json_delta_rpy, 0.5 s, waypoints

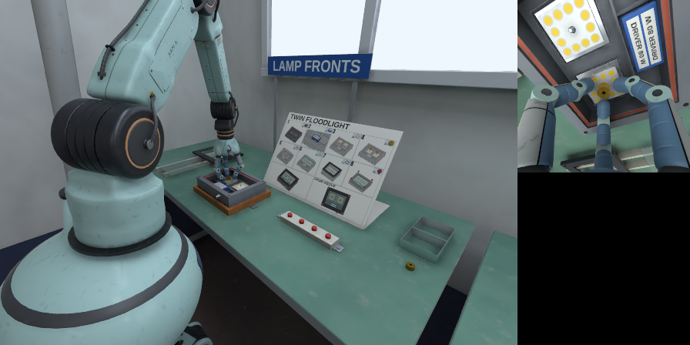R 349 292 57, 1 1 -100, -65 76 1, 28, tips 0 -22 146, 19 11 147, -19 11 147. Base. Camera -64 -452 450, 55 73 -41, 80 -60 -1

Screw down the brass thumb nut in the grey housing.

{"arm": {"position": {"x": 0.1, "y": -0.3, "z": 0.1}, "rotation": {"roll": -0.7, "pitch": -0.7, "yaw": 58.9}, "thumb": {"thumb_x": 0.0, "thumb_y": -0.7, "thumb_z": 0.1}, "index": {"index_x": 0.1, "index_y": 0.1, "index_z": 0.0}, "middle": {"middle_x": -0.1, "middle_y": 0.1, "middle_z": 0.0}}}
